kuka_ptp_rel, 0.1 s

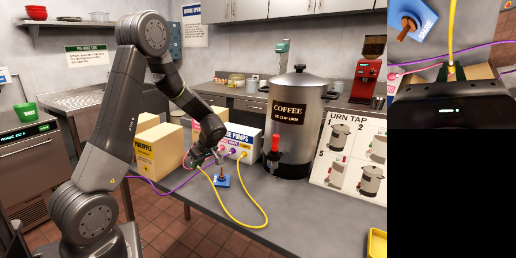R joints -30 38 92 37 50 -103, 437 278 912, -14 45 -88, -95 -31 0, 17. Torso joints 461. Camera 182 -461 1396, 29 88 -38, 94 -33 -4

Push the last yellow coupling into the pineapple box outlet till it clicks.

PTP_REL {A1 1.27, A2 -1.65, A3 -1.82, A4 -1.50, A5 2.60, A6 2.35}
GRIP(0.0)
